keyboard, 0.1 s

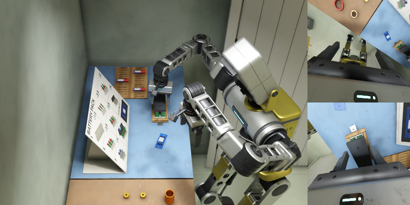R 38 1384 1418, -1 100 0, -99 -1 12, 64. L 141 1150 1011, 0 100 0, -36 0 93, 110. Base. Camera 1484, 0 70 71, 100 0 0

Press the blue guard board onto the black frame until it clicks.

R> d1 s19 e3 x28
